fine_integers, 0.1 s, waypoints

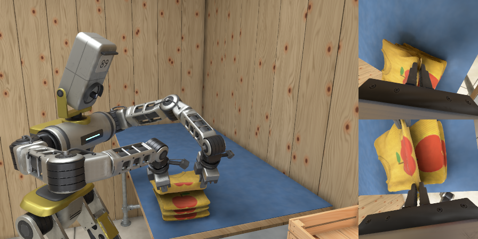R 385 46 113, -13 49 -86, 55 -69 -47, 7. L 498 138 112, -30 37 -88, 55 -68 -48, 8. Base. Camera 834 -800 611, -41 88 -25, 91 42 1
38514,4617,11317,-24848,-8041,-410,721,49840,13799,11165,-25104,-8874,2290,770,0,0,0

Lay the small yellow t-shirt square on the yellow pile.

39386,3622,10266,-25099,-8162,-581,702,50662,12814,10102,-25443,-8996,2077,751,1,-2,-4
